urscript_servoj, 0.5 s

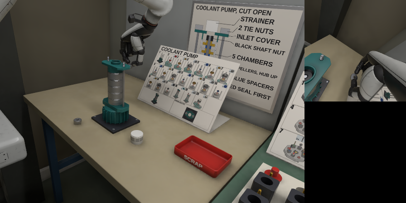R joints 14 33 74 7 98 -136, 666 -14 202, 0 0 -100, 10 100 0, 11, tips 24 43 156, 25 86 157, 9 64 89, -14 61 80, -31 59 72. Torso joints 437. Base. Camera 46 -711 457, 68 61 -41, 69 -72 7
servoj([0.2399, 0.5739, 1.2848, 0.1297, 1.7064, -2.3803])
rq_move(235)
set_thumb([0.024, 0.043, 0.156])
set_index([0.025, 0.086, 0.157])
set_middle([0.009, 0.064, 0.089])
set_ring([-0.014, 0.061, 0.080])
set_little([-0.031, 0.059, 0.072])
set_torso([0.437])
set_base([0.000, 0.000, 0.0000])

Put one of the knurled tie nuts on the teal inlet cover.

servoj([0.3127, 0.2299, 1.5912, 0.1395, 1.6945, -2.2993])
rq_move(255)
set_thumb([0.026, 0.058, 0.149])
set_index([0.027, 0.072, 0.150])
set_middle([0.009, 0.063, 0.090])
set_ring([-0.015, 0.060, 0.080])
set_little([-0.030, 0.059, 0.072])
set_base([0.000, 0.000, -0.0003])
